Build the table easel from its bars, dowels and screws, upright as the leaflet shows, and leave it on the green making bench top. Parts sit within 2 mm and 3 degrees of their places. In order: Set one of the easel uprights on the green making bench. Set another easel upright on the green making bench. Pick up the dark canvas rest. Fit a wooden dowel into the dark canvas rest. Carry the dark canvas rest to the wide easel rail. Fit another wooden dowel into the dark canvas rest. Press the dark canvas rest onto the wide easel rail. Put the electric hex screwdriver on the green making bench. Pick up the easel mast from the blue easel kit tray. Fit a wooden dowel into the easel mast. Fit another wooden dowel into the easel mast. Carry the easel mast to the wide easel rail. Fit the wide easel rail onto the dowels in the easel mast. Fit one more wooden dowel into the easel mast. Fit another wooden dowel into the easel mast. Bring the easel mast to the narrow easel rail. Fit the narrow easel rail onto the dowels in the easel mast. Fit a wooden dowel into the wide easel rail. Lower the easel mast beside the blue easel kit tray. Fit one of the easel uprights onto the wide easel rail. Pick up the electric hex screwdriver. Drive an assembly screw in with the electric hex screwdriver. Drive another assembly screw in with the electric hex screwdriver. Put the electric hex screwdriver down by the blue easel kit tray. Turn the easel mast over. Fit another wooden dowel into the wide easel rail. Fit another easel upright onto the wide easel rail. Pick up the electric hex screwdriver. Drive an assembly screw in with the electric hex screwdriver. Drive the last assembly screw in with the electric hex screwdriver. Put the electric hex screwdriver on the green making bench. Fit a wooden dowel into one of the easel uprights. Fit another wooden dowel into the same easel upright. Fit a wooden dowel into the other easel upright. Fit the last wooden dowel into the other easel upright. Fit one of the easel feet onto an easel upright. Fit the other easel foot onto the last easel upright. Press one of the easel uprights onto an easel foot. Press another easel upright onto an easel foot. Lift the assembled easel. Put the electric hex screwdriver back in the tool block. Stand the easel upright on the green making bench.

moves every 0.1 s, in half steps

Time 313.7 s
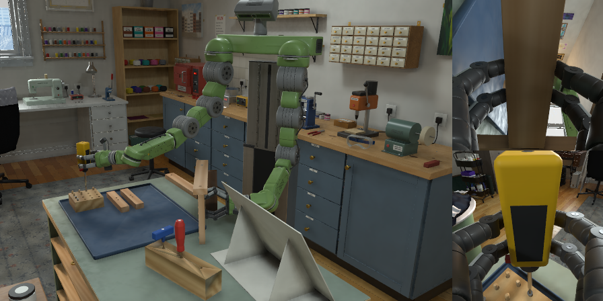C516 R349635680407517532533501595034t519477645i518527645m482527644r482476645e459604714 L484661622400502491498400499042t518531645i518473644m482472643r482531645e575630693

Li503558456m503558461r503437455
Rt499546468i500438455m500440456 Li503558456m503558461r503437455
R501498502 Li503558456m503558461r503437455
R503490501 Li503558456m503558461r503437455
R503484501 Li503558456m503558461r503437455
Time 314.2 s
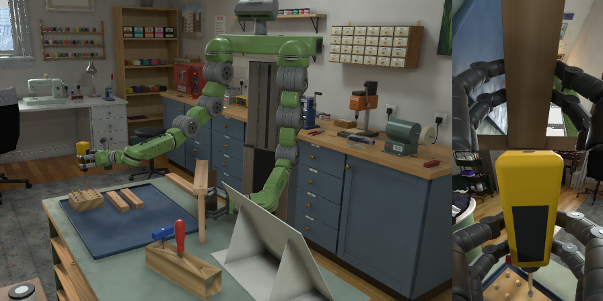C516 R349634680407517532533500595034t518477644i518527645m482527645r482477644e459604714 L484661622400502491498400499042t518531645i518473644m482472643r482531645e575630693

R501476502 Li503558456m503558461r503437455
R501476502 Li503558456m503558461r503437455
Li503558456m503558461r503437455
Li503558456m503558461r503437455
Li503558456m503558461r503437455
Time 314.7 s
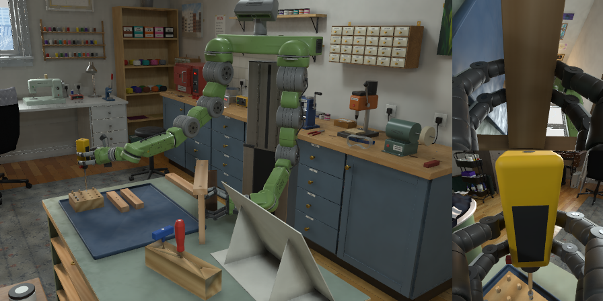C516 R349631680407517532533501595034t518477644i518527645m482527645r482477644e460603714 L484661622400502491498400499042t518531645i518473644m482472643r482531645e575630693

Li503558456m503558461r503437455
Li503558456m503558461r503437455
Li503558456m503558461r503437455
R503494501 Li503558456m503558461r503437455
Li503558456m503558461r503437455
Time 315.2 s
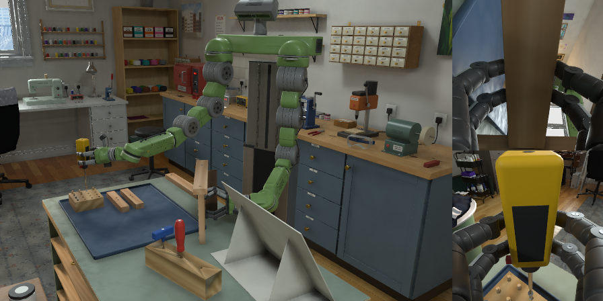C516 R349631679407517532533501595034t518477644i518527645m482527645r482477644e460603714 L484661622400502491498400499042t518531645i518473644m482472643r482531645e575630693

Li503558456m503558461r503437455
Li503558456m503558461r503437455
Li503558456m503558461r503437455
Li503558456m503558461r503437455
Li503558456m503558461r503437455
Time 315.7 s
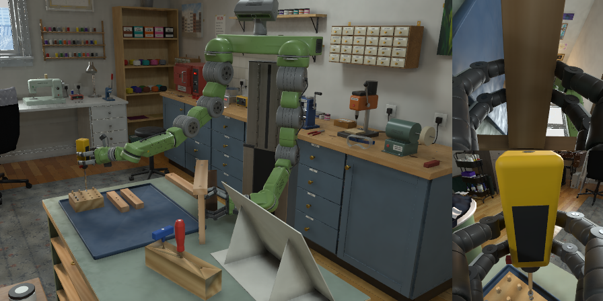C516 R349631679407517532533501595034t518477644i518527645m482527645r482477644e460603714 L484661622400502491498400499042t518531645i518473644m482472643r482531645e575630693

Li503558456m503558461r503437455
Li503558456m503558461r503437454
Li503558456m503558461r503437454
R503496501 Li503558456m503558461r503437454
R503490501 Li503558456m503558461r503437454
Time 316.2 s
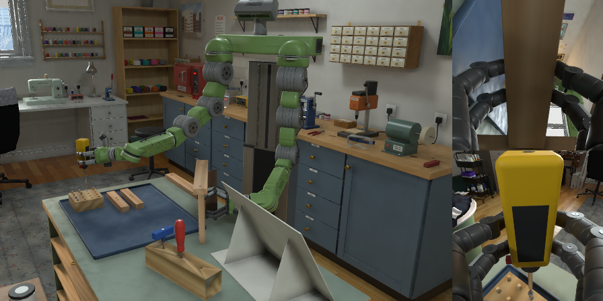C516 R349631679407517532533501595034t518477644i518527645m482527645r482477644e460603714 L484661622400502491498400499042t518531645i518473644m482472643r482531645e575630693

R503482501 Li503558456m503558461r503437454
R503470503 Li503558456m503558461r503437454
R504458500 Li503558456m503558461r503437454
R507446495500498500500 Li503558456m503558461r503437454
R511442486500496500500 Li503558456m503558461r503437454
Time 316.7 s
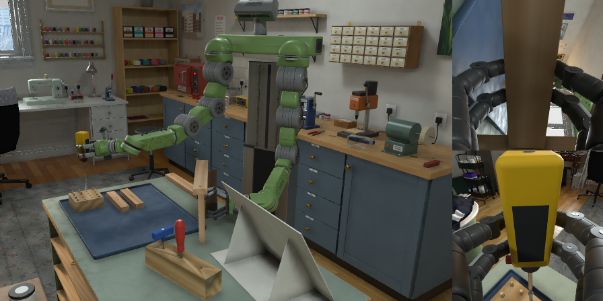C516 R350621678406517531531501595034t518477644i518527645m482527645r482477644e461602715 L484661622400502491498400499042t518531645i518473644m482472643r482531645e575630693

R524440465500490500500 Li503558456m503558461r503437454
R537442445500484500500 Li503558456m503558461r503438454
R549444428500478500500 Li503558456m503558461r503437454
R555448421500476500500 Li503558456m503558461r503438454
R561452419500474500500 Li503558456m503558461r503438454
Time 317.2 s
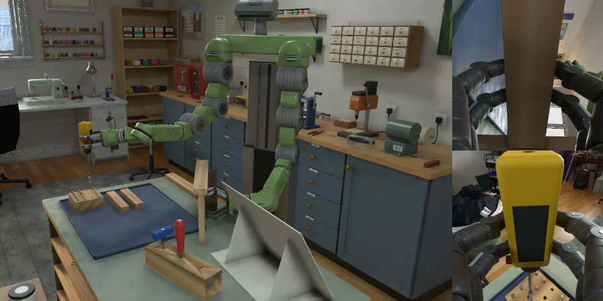C516 R361607661403517514514501599034t518477644i518527645m482527645r482477644e467601714 L484661622400502491498400499042t518531645i518473644m482472643r482531645e575630693

R563452420498474501500 Li503558456m503558461r503438454
R567452423498474501500 Li503558456m503558461r503438454
R567454425500474500500 Li503558456m503559461r503438454
R571456427500474500500 Li503558456m503558461r503438454
R573458428500474500500t501545469m499439454 Li503558456m503559461r503438454
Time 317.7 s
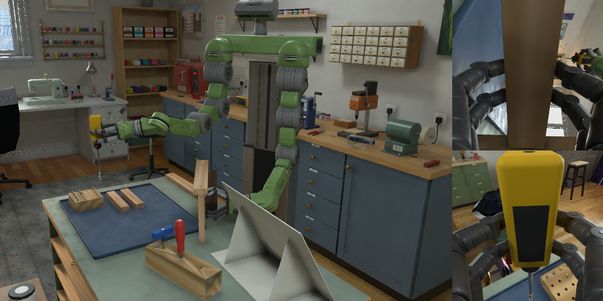C516 R380596639402518490490501600034t518477644i518527646m482527645r482477644e475599713 L484661622400502491498400499042t518531645i518473644m482472643r482531645e575630693

R577460431500472500500 Li503558456m503559461r503438454
R580462434498472501500 Li503558456m503559461r503438454
R582464438497472499500 Lt500451472i503558456m503559461r503438454
R585468439499472498500 Li503558456m503559461r503438454
R587468440500472500500 Li503558456m503559462r503438455
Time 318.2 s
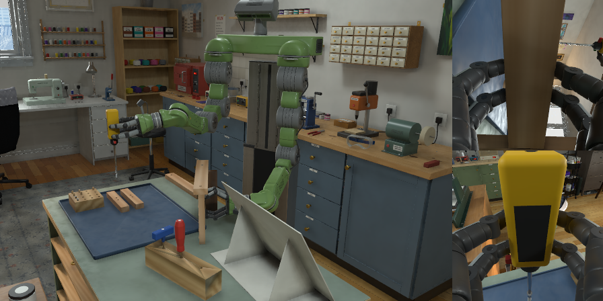C516 R402587620408518466466502594034t520478644i518528646m482527645r482477644e482598712 L484661622400502491498400499042t517531644i518473644m482472643r482531645e575630693

R591474443500472500500 Lt501451473i503559456m503559462r503438455
R592476446498472501500e524492500 Li503559456m503559461r503438455
R594478450498472501500e524492500 Li503559456m503559461r503438455
R598482455499472498500e524492505 Li503559456m503559461r503438455e498498496
R600484458499472498500 Li503559456m503559461r503438455
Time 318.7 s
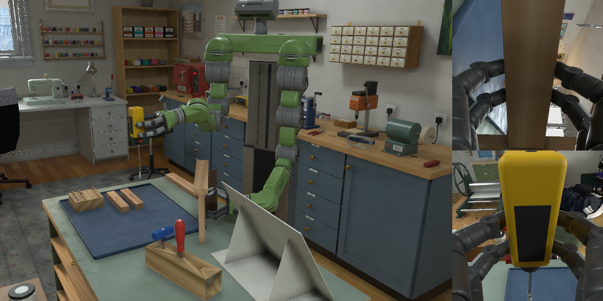C516 R428582606419518444443502582034t520478644i518528646m482527645r482477644e489596713 L484661622400502491498400499042t517531644i518473644m482472643r482531645e575629693

R601486460500472500500t498544470 Li503559456m503559462r503438455
R602488464500472500500 Li503559456m503559462r503438455
R604490468500470500500 Li503559456m503559462r503438455
R605494471499470498500 Li503559456m503559461r503438455
R605494476497472499500 Li503559456m503559461r503438455
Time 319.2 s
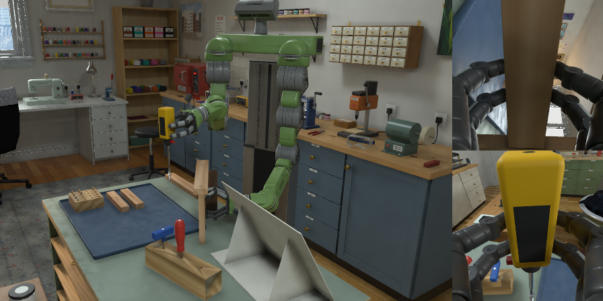C516 R456580595437518425424503565034t517477644i518528646m482528645r482478644e495596715 L484661622400502491498400499042t517531644i518473644m482472644r482531645e575629693

R605496480498472501500t502544470i500437454r500556452 Li503559456m503559462r503438455
R600498484500472500500 Li503559456m503559462r503438455
R591498488499474498500 Li503559456m503559462r503438455
R567498494499482498500 Li503559456m503559461r503438455
R540500498500488500500 Li503559456m503559461r503438455
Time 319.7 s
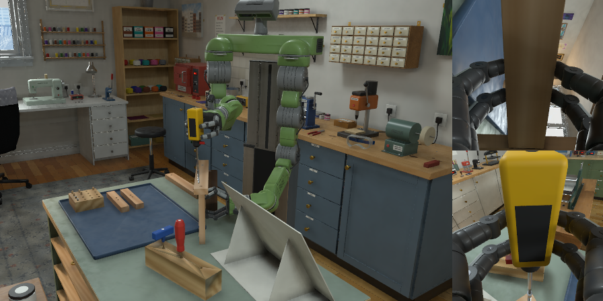C516 R480580591453518413412503548034t520478643i518528646m482528645r482478644e500597717 L484661622400502491498400499042t517531644i518473644m482472644r482531645e575629693

R516498502 Li503559456m503559461r503438455
Li503559455m503559461r503438454
Li503559455m503559461r503438454
Li503559456m503559462r503438455
R499496503 Li503559456m503559462r503438455
Rt498544471i500437453 Li503559456m503559462r502438455
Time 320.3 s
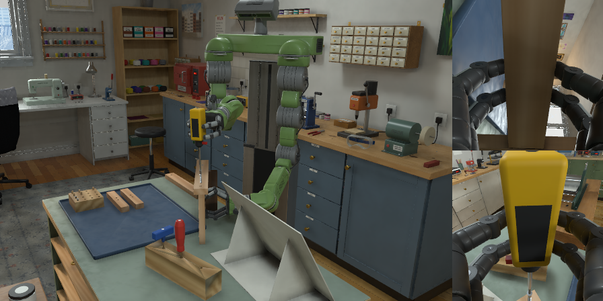C516 R481580591455518412411503546034t520478643i518528646m482528645r482478644e500597717 L484661622400502491498400499042t517531644i518473644m482472644r482531645e575629693

R502498504 Lt501451472i502559455m503559461r502438454
R502498505 Li502559455m503559461r502438454
R502496505498500501500 Li502559456m503559462r502438455
Li502559456m503559462r502438455
Li502559455m503559461r502438454
R500498504 Li502559455m503559461r502438454
Li503559455m503559461r503438454
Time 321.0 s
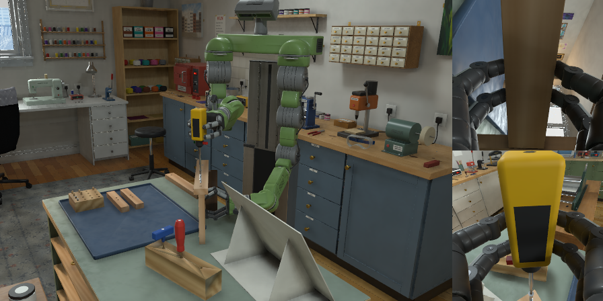C516 R482580591455517412411503546034t517478643i518528646m482528645r482478643e500597718 L484661622400502491498400499042t518531644i518472644m482472644r482531645e575629693

Li503559456m503559462r503438455
R501498502501500502500 Li503559456m503559462r503438455
R502502499 Li503559455m503559461r503438454
R502504499503500501500 Li503559455m503559461r503438454
R502506499 Li503559455m503559461r503438454
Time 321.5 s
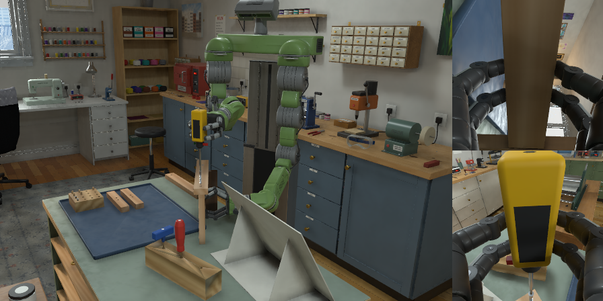C516 R482581591455518413411501546034t517478643i518528646m482528645r482478643e500597717 L484661622400502491498400499042t518531644i518472644m482472644r482531645e575629693

R501506502 Li503559456m503559462r503438455
R502508504 Li503559456m503559462r503438455
R500508504 Li503559455m503559461r503438454
R500512504 Li503559455m503559461r503438454
R499514503 Li503559455m503559461r503438454
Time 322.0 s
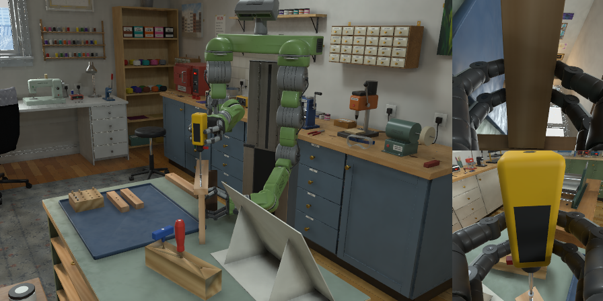C516 R482584591455518413411501546034t517478643i518528646m482528645r482478643e500598718 L484661622400502491498400499042t518531644i518472644m482472644r482531645e575629693

R499516503 Li503559456m503559462r503438455
R500516504 Li503559456m503559462r503438455
R500514504t501544471m500438453r500555453 Li503559456m503559462r503438455
Li503559455m503559461r503438454
R499502503 Li503559455m503559461r503438454
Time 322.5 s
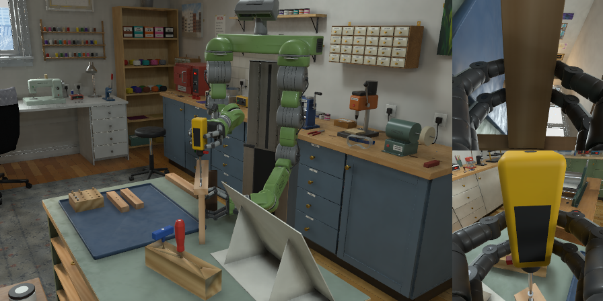C516 R482588591455518413411501546034t518478643i518528646m482528645r482478643e500599718 L484661622400502491498400499042t518531644i518472644m482472644r482531645e575629693

Li503559455m503559461r503438454
R500500504 Li503559456m503559462r503438455
R500502504 Li503559456m503559462r503438455
Li503559456m503559462r503438455
R499504503 Li503559455m503559461r503438454
Li503559455m503559461r503438454
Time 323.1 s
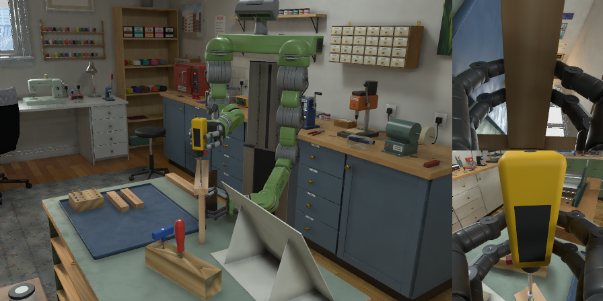C516 R482588591455518413411501546034t518478643i518528646m482528645r482478643e500600719 L484661622400502491498400499042t518531644i518472644m482472644r482531645e575629693

R499506503 Li503559455m503559461r503438454
Li503559456m503559462r503438455
R499508503 Li503559456m503559462r503438455
Li503559455m503559461r503438454
R499510503 Li503559455m503559461r503438454
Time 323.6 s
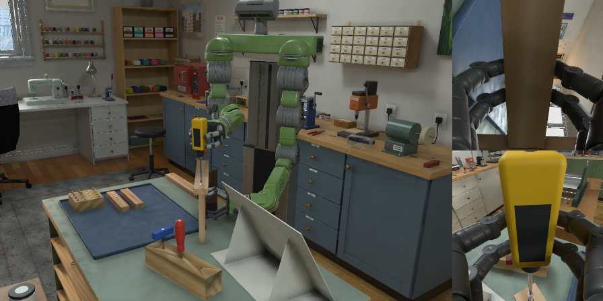C516 R483588591455517413411502546034t519478643i518528646m482528645r482478643e500600719 L484661622400502491498400499042t518531644i518472644m482472644r482531645e575629693

R499512503 Li503559455m503559461r503438454
Li503559456m503559462r503438455
R499514503 Li503559456m503559462r503438455
Li503559456m503559462r503438455
R498516501 Li503559455m503559461r503438454
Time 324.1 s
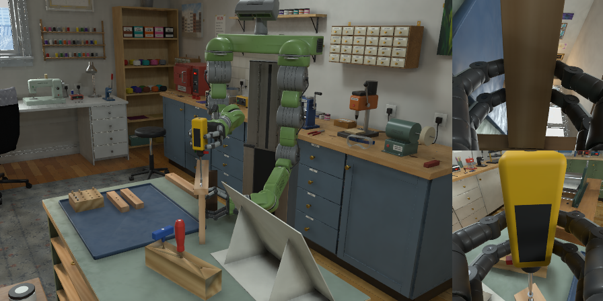C516 R483588591455517412411502546034t519478643i518528646m482528645r482478643e500600719 L484660622400502491498400499042t518531644i518472644m482472644r482530645e575629693

R498518501 Li503559455m503559461r503438454
Li503559455m503559461r503438454
R499520503 Li503559456m503559462r503438455
Li503559456m503559462r503438455
R499522503 Li503559455m503559461r503438454
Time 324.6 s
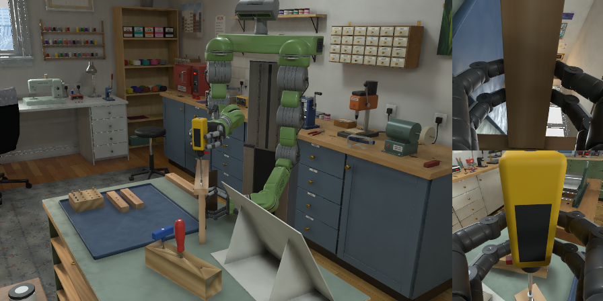C516 R483588591455517412411502546034t519478643i518528646m482528645r482478643e500600719 L484660622400502491498400499042t518531644i518472644m482472644r482530645e575629693

R496524502 Li503559455m503559461r503438454
Li503559455m503559461r503438454
Rt500543472i500437450m500439453r500556456 Li503559456m503559462r503438455
Li503559456m503559462r503438455
Li503559456m503559462r503438455
